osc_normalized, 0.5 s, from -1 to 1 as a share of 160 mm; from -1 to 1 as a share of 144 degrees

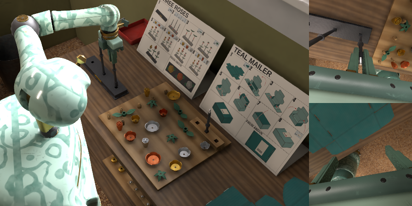R 521 -355 226, 0 0 -100, 0 -100 0, 110. L 331 573 181, 1 0 -100, 32 -95 0, 9. Base. Camera 161 -558 1127, 20 65 -73, 95 -30 -1

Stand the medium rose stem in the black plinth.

[0.000, 0.000, 0.000, 0.000, 0.000, 0.000, -1.00, 0.002, -0.001, -0.087, 0.000, 0.000, 0.000, 1.00, 0.000, 0.000, 0.000]
